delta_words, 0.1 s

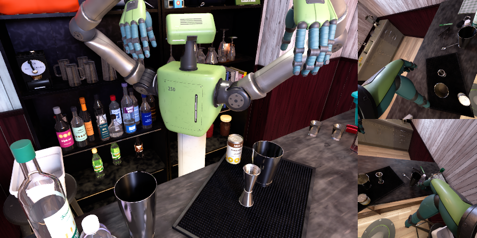R -88 132 682, 25 97 2, -12 5 -99, 96, tips 15 -12 123, 21 106 124, 4 106 125, -13 107 122, -28 104 102. L 250 122 509, 2 98 21, 8 -21 97, 96, tips 15 12 123, 21 -106 124, 4 -106 125, -13 -107 122, -28 -104 102. Camera 1603, -1 48 88, 100 2 0

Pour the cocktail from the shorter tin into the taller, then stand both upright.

R left 7 down 14 near 15 tipaway 1 cw 2 tipright 8 L right 22 down 25 away 12 tipaway 8 tipright 1
